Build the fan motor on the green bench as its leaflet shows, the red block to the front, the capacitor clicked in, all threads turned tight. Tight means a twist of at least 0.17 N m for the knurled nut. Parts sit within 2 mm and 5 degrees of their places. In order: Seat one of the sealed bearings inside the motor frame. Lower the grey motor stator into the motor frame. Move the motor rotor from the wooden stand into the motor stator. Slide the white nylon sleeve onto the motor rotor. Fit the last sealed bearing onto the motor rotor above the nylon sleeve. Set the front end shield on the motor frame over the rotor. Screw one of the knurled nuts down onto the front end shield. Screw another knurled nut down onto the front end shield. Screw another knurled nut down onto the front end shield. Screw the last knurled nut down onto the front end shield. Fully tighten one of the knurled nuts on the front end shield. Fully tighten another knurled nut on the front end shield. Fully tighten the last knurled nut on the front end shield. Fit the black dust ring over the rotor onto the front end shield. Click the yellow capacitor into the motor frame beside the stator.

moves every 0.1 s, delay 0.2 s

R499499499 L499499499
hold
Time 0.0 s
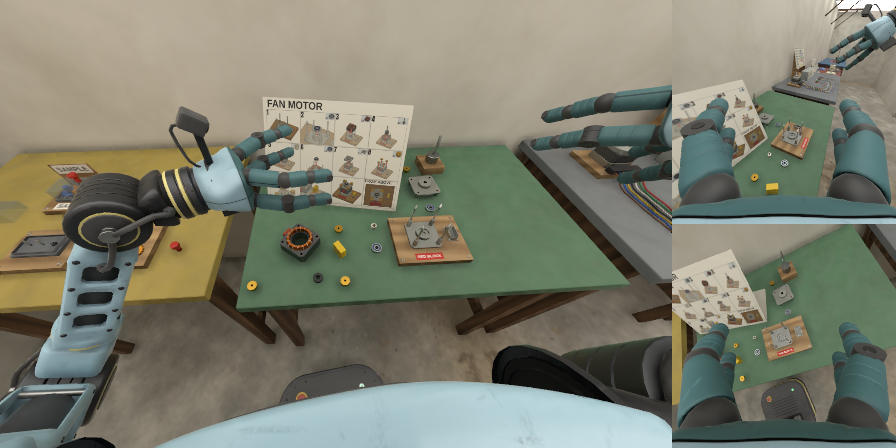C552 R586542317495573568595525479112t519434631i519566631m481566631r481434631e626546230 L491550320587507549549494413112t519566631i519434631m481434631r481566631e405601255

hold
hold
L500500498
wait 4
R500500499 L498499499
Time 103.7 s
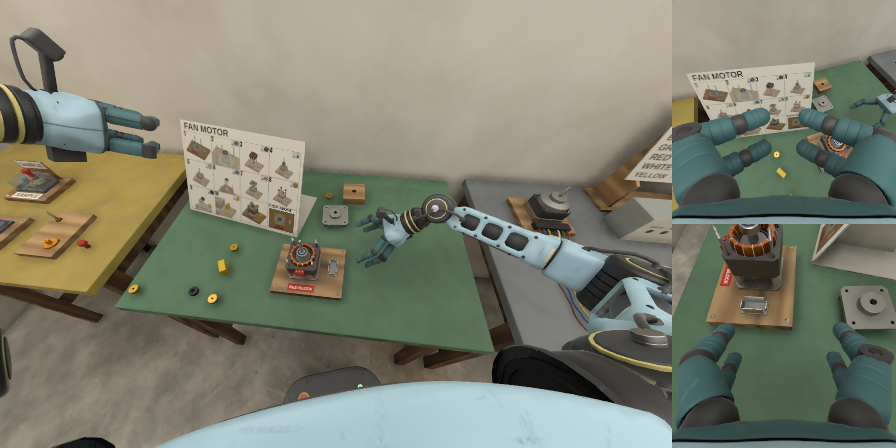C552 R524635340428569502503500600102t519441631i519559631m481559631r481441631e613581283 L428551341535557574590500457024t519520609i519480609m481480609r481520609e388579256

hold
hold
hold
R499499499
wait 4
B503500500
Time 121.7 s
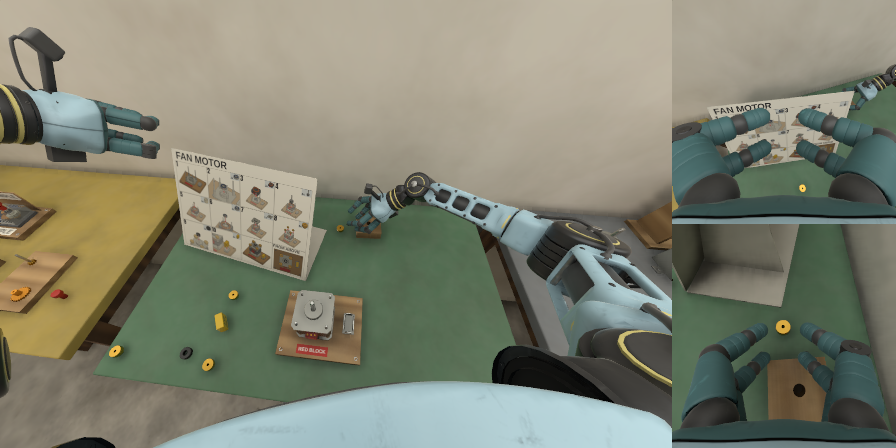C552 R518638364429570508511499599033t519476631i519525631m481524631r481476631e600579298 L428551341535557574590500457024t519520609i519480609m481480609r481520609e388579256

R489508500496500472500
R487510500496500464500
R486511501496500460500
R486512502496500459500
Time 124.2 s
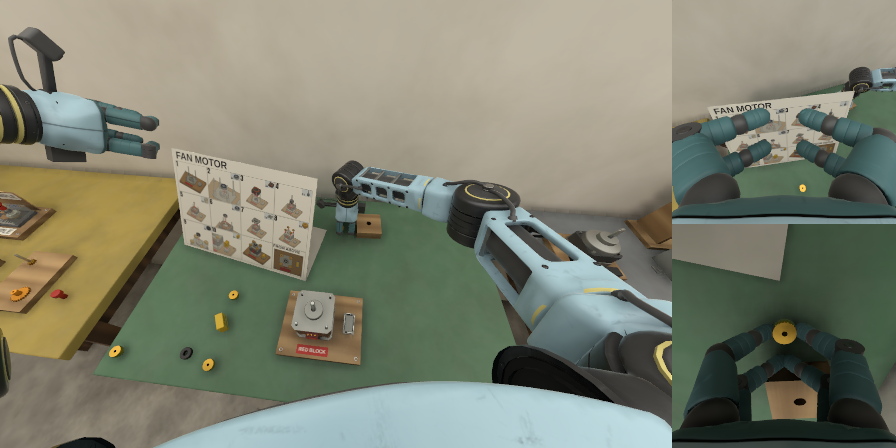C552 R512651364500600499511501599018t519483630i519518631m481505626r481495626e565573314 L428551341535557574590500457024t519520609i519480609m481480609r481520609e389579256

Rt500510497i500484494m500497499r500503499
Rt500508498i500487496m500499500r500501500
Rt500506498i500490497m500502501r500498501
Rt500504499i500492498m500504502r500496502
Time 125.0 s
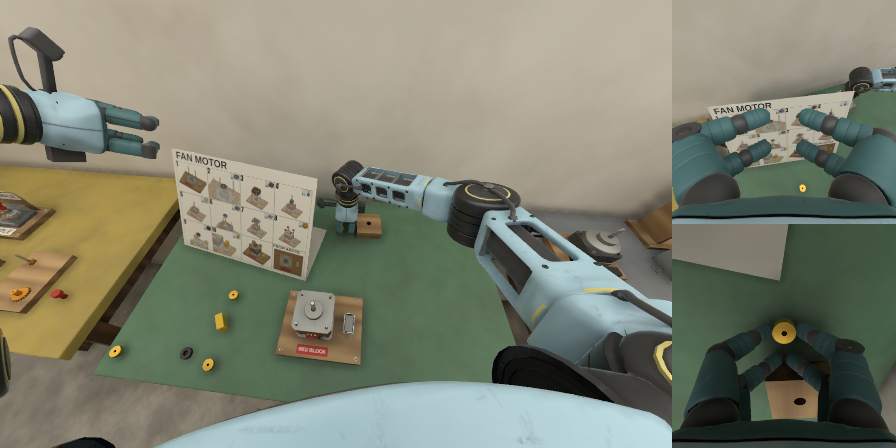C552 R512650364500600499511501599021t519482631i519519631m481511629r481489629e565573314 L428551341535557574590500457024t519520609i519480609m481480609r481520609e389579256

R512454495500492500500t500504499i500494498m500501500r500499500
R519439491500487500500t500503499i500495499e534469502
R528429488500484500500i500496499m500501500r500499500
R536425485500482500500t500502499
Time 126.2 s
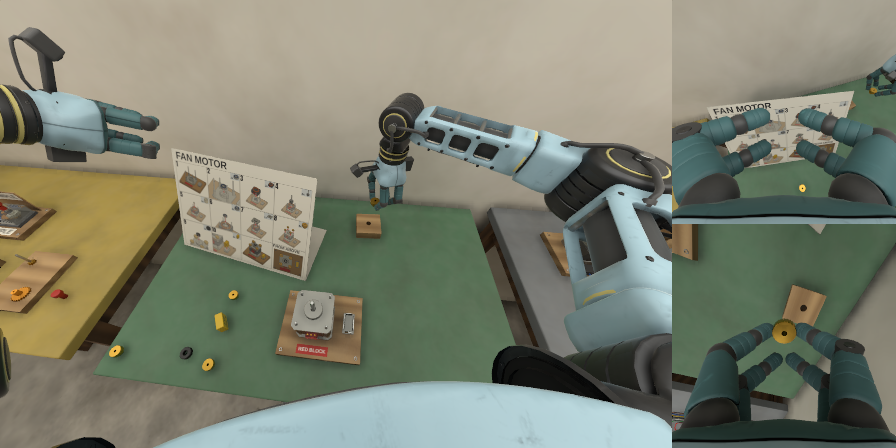C552 R534606356500600501474499597020t519482631i519519631m481509628r481491628e595553309 L428551341535557574590500457024t519520609i519480609m481480609r481520609e388579256

Rt500502500i500495499m500505502
Rt500502499i500496499m500504501r500496501
Ri500497499m500504501r500497501
Rt500502499r500497501 B498501500
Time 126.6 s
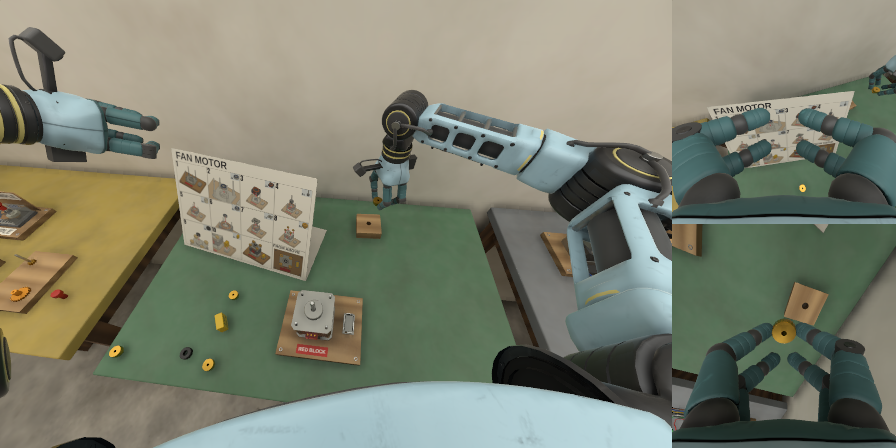C552 R535606355500600500473500596021t519482631i519519631m481512630r481487629e596552308 L428551341535557574590500457024t519520609i519480609m481480609r481520609e388579256

R501499499i500496499m500501500r500499500 B491506500
Rt500505499i500491498m500496499r500504499 B482513500
Rt500507498i500488496m500492497r500508497 B472519500
Rt500508497i500487495m500492497r500508497 B463525500
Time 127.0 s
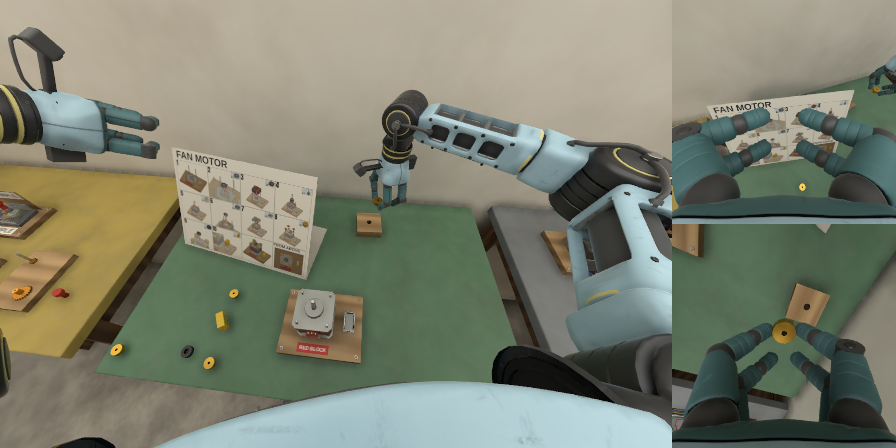C552 R535606355500600500473500596021t519482631i519519631m481515630r481485630e596552308 L428551340535557574590500457024t519520609i519480609m481480609r481520609e388579255

Rt500507498i500490497m500496499r500504499 B456530500
Rt500505499i500492498m500501501r500499501 B451533500
Rt500504499i500494498m500504502r500496502 B448535500
Rt500503500i500495499m500505502r500495502 B446537500
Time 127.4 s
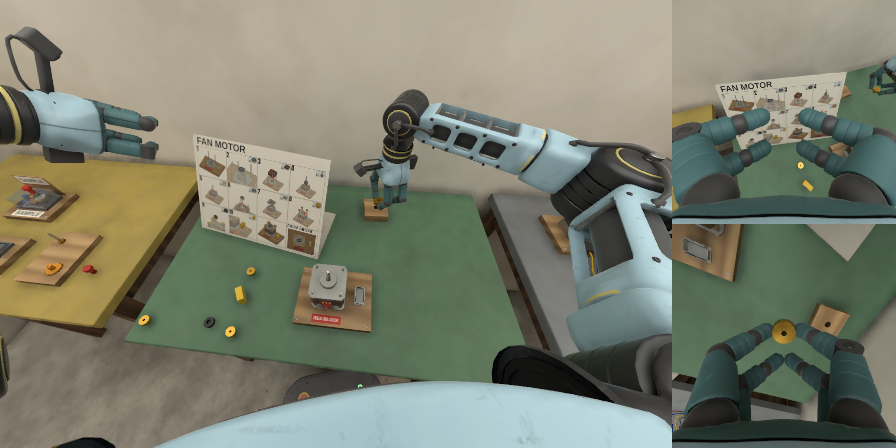C552 R535606355500600500473500596020t519482631i519518631m481508628r481492628e597552311 L428551340535557574590500457024t519520609i519480609m481480609r481520609e389579258

Rt500502499i500496498m500505501r500495501 B445538500
Ri500496499m500504501r500496501 B447536500
Rt500502499i500497499m500503501r500497501 B451534500
B456530501
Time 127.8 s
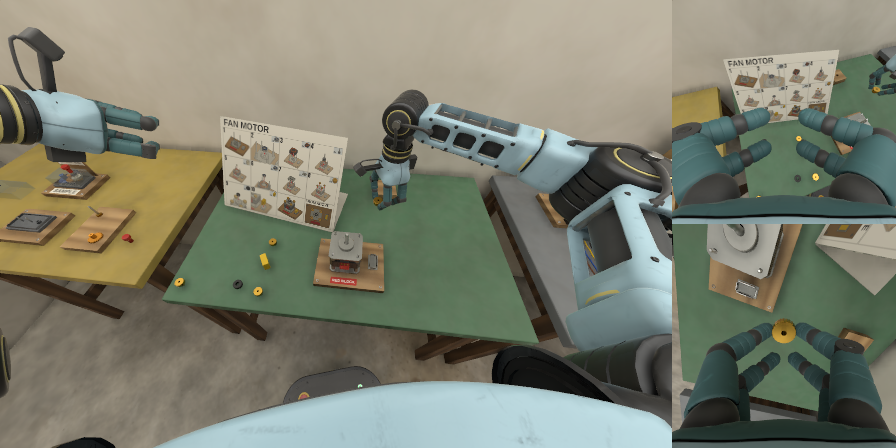C552 R535606355500600500473500596021t519482631i519519631m481513630r481487630e596552309 L428551341535557574590500457024t519520609i519480609m481480609r481520609e389579256

Rt500505499i500493498m500497499r500502499 B462526501
R502501501i500491497m500496498r500504498 B470520500
B479514499
Ri500492498r500502500 B489507500
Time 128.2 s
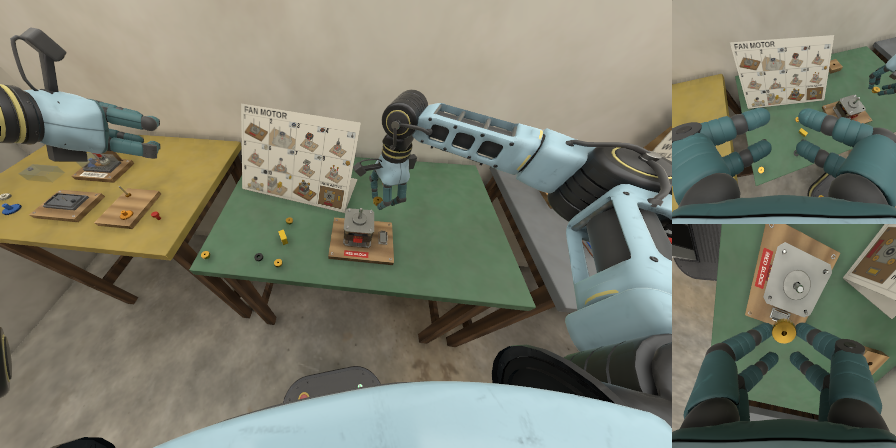C552 R535606356500600500473500596021t519482631i519519631m481513630r481487630e596552310 L428551341535557574590500457024t519520609i519480609m481480609r481520609e389579258

Rt500504499i500494499m500501501r500499501
Rt500503499i500495499m500502501r500498501
Ri500496499m500503501r500497501
Rt500502500m500503501r500497501
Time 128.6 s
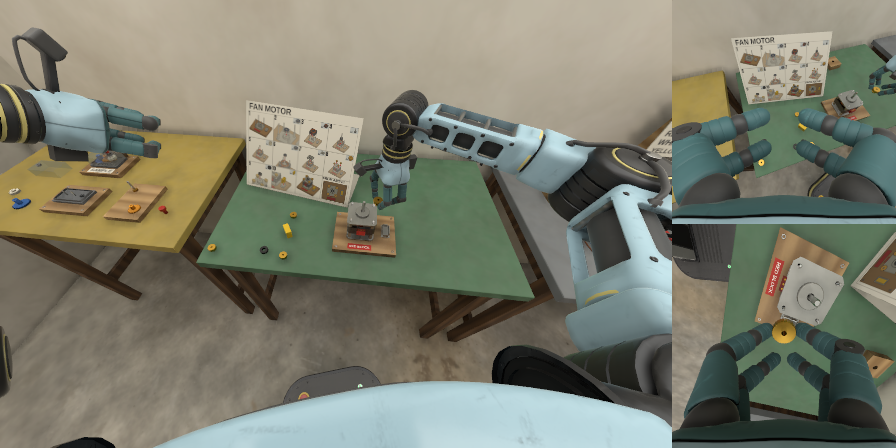C552 R535606356500600500474500596021t519482631i519519631m481512629r481488629e596552309 L428551341535557574590500457024t519520609i519480609m481480609r481520609e389579257

Ri500496499
Ri500497499m500502501
Rt500502499r500498500
hold
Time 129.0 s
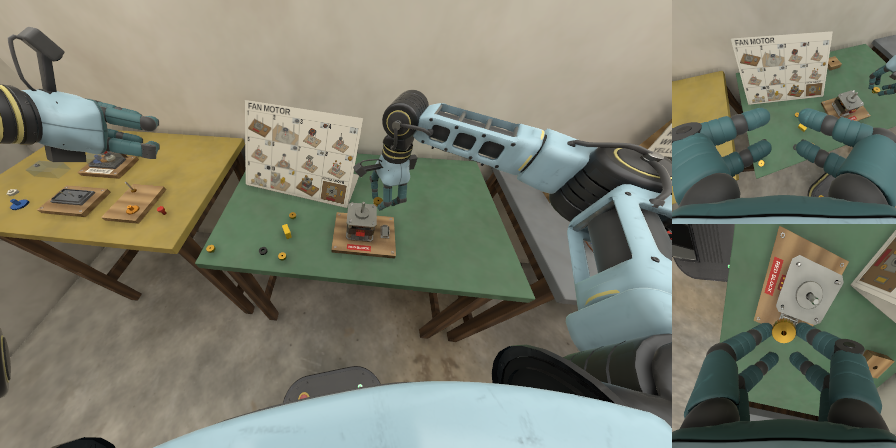C552 R535606355500600500473500596021t519481632i519519632m481514630r481486630e596552308 L428551340535557574590500457024t519520609i519480609m481480609r481520609e388579256

Rm500501500
hold
Rt500503499i500495498m500499499r500502500
Rt500505499i500492498m500496499r500504499
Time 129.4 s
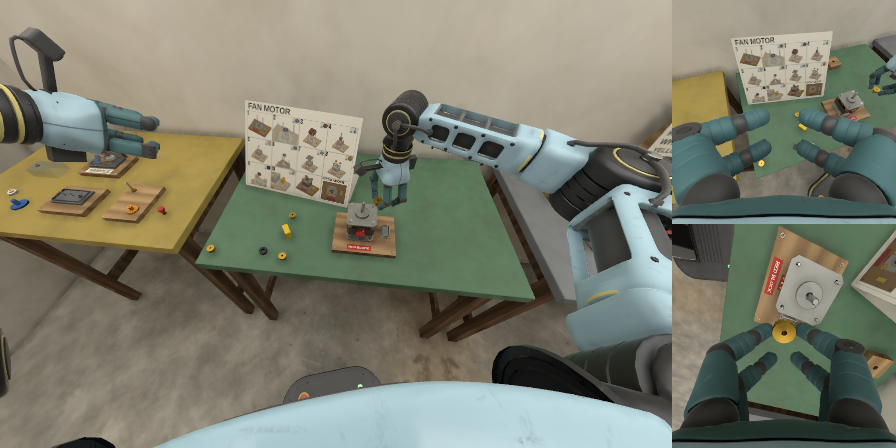C552 R535606355500600500473500596022t519482631i519519632m481515631r481484630e596552308 L428551341535557574590500457024t519520609i519480609m481480609r481520609e388579256

Rt500506498i500491497m500494498r500506498
Ri500490497
Rt500505498i500492497m500498499r500502499e498505501
Rt500503499i500494498m500501500r500499500e497514501
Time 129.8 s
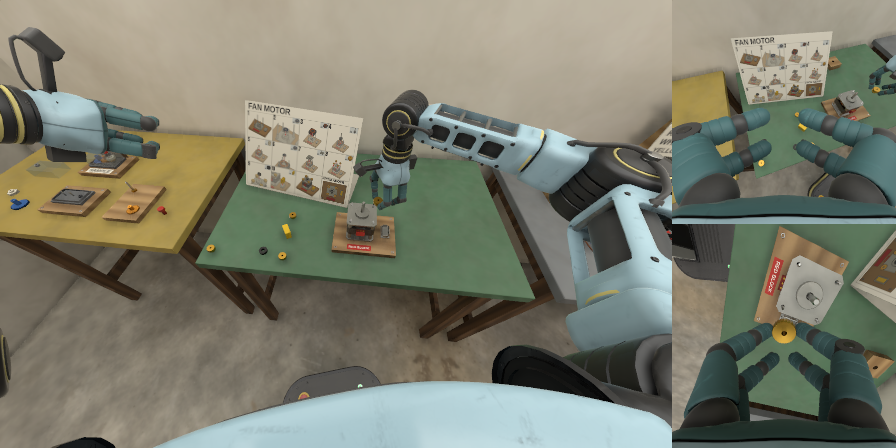C552 R535606355500600500473500596020t519482631i519519631m481512629r481488629e596552308 L428551341535557574590500457024t519520609i519480609m481480609r481520609e388579256

Ri500495498m500503501r500497501e495524501
Rt500502500i500495499e494531500
Rt500504499i500493498m500501500r500500501e493532499
Rt500505499i500491498m500498500r500502500e493527499
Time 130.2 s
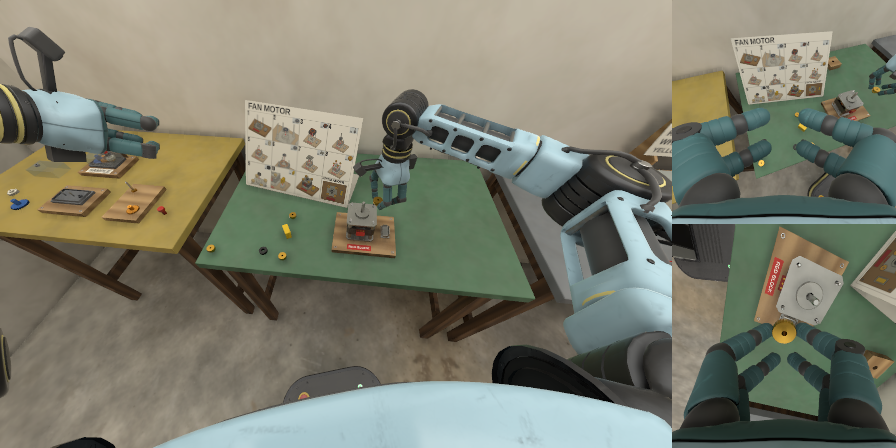C552 R535606355500600500473500596021t519482631i519519631m481512629r481488629e596556308 L428551341535557574590500457024t519520609i519480609m481480609r481520609e388579256

Ri500492498m500498500
Rt500504499i500494498m500500501r500499500
Rt500503499i500495498m500502500
Ri500496499m500503501r500497501
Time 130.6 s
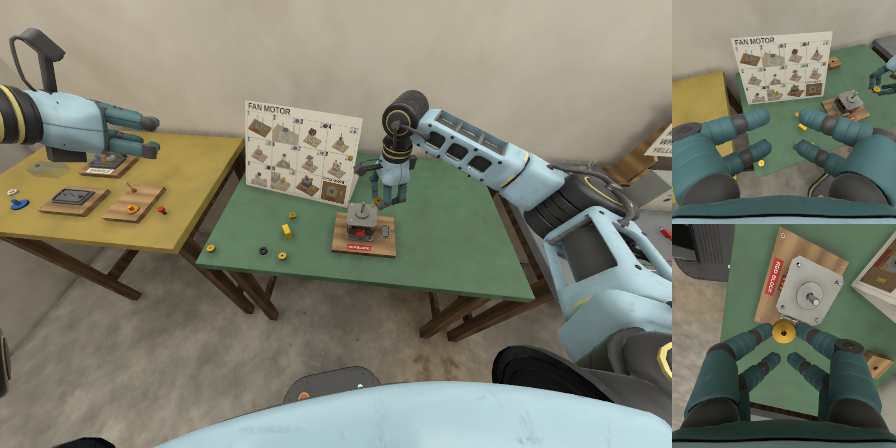C552 R535606355500600500473500596020t519482631i519519631m481511629r481489629e594564308 L428551341535557574590500457024t519520609i519480609m481480609r481520609e388579256

Ri500496499
Rt500502499i500497499m500503501r500498501
hold
R500503499r500498500
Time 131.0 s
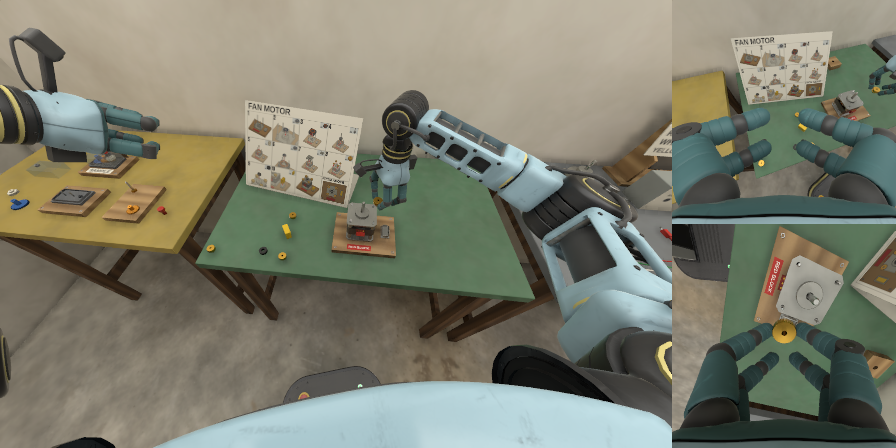C552 R535606355500600500473500596021t519482631i519519631m481514630r481486630e594565308 L428551341535557574590500457024t519520609i519480609m481480609r481520609e388579256

R500508498i500495499m500500499r500499500
R500517498t500504499i500492498m500497499r500503499
R501526498t500506499i500490497m500494498r500506498
R501531498500499500500t500508498i500488496m500492497r500508497
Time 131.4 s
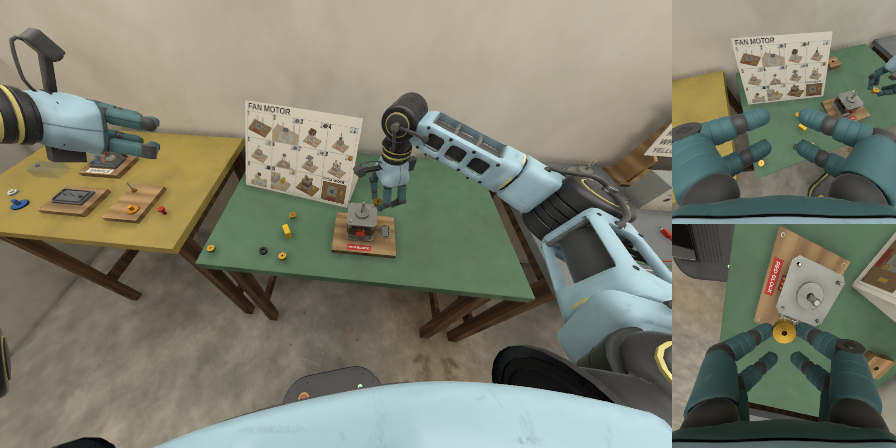C552 R535608355500600500473500596021t519482631i519519631m481515630r481485630e594566308 L428551341535557574590500457024t519520609i519480609m481480609r481520609e388579256

R501533497t500507498i500490496m500495498r500505498
R500527497t500505498i500492497m500500501r500501500
R500519498t500503499i500494498m500504501r500497501
Ri500495499m500505502r500495502
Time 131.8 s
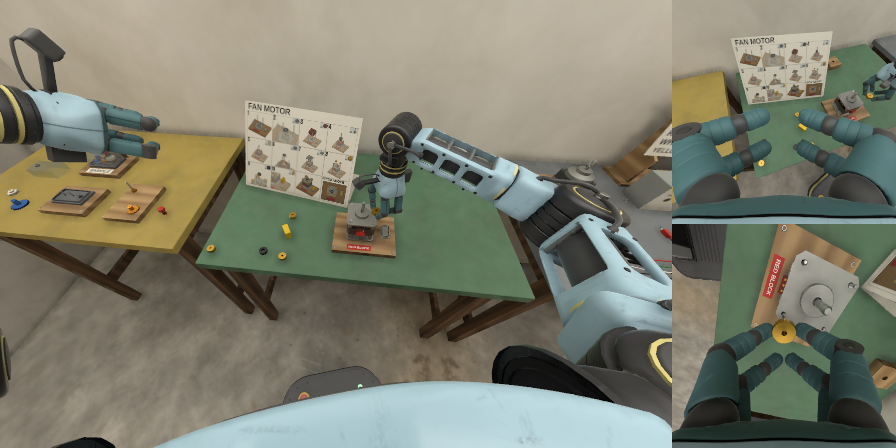C552 R535617355500600500473500596020t519482631i519518631m481508628r481491628e594568307 L428551341535557574590500457024t519520609i519480609m481480609r481520609e388579256

Rt500502500i500496499m500504501
Rm500503501r500496501
R501500499i500496499m500503501r500497501
R501500499t500502499i500497499
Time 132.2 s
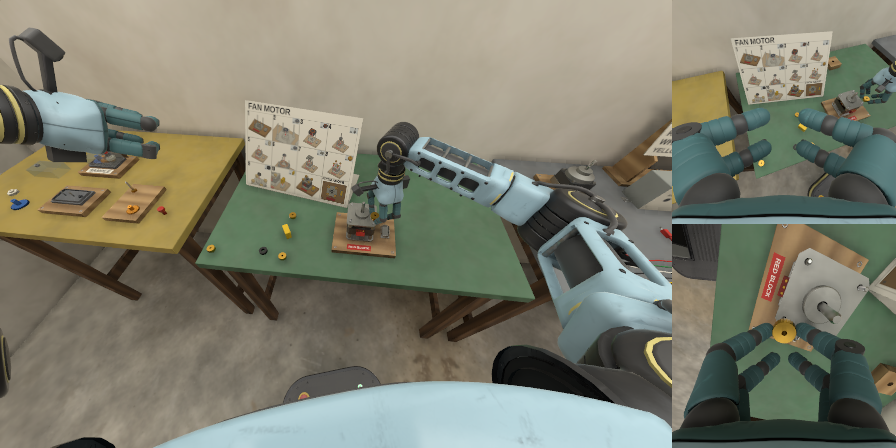C552 R535620355500600500473500596021t519482631i519519631m481513630r481487630e594570306 L428551341535557574590500457024t519520609i519480609m481480609r481520609e388579256

hold
Rr500499500
Ri500496499
Rt500504499i500494498m500498499r500502499
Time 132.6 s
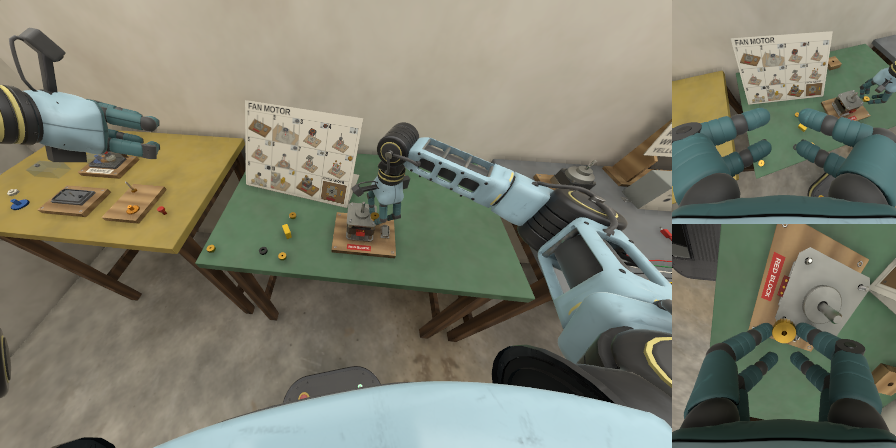C552 R535621355500600500473500596022t519482631i519519631m481515631r481485630e594570306 L428551341535557574590500457024t519520609i519480609m481480609r481520609e388579256

Rt500505498i500491497m500495498r500505498
Rt500506498i500490497m500494498r500506498
hold
hold
R500500499t500505499i500492498m500499500r500500501
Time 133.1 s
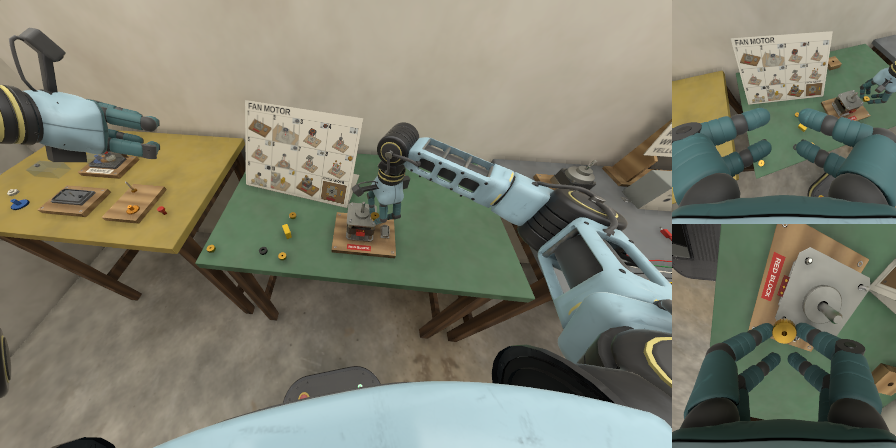C552 R535621355500600500473500596020t519482631i519519631m481511629r481489629e594570306 L428551341535557574590500457024t519520609i519480609m481480609r481520609e388579256

R499502498t500504499i500493498m500502501r500498501
R499503498t500503499i500494498m500503501r500497501
R500505498i500495499m500504501r500497501
R500505499t500502500i500496499m500504501r500497501
R500506499
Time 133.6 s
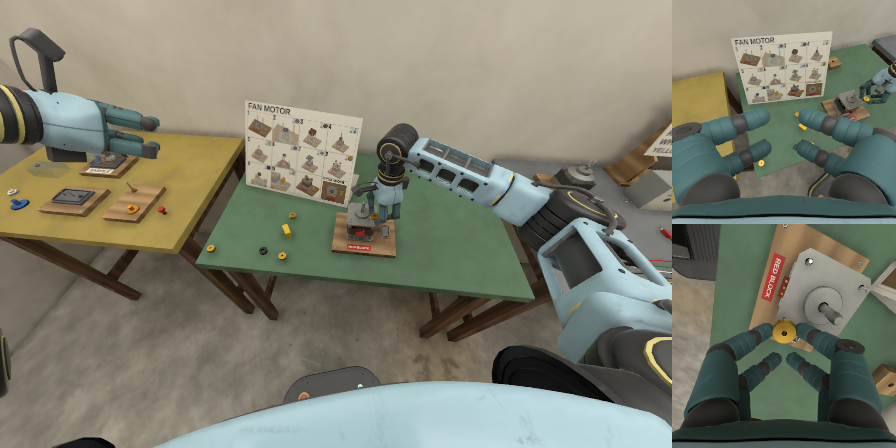C552 R535621355500600500473500596021t519482631i519519631m481511629r481488629e594570306 L428551341535557574590500457024t519520609i519480609m481480609r481520609e388579256

R500506499t500503499i500494498m500501500r500499500
R500506499t500503499i500495499r500499500
R500506499i500496499m500501500r500499500
R501506499
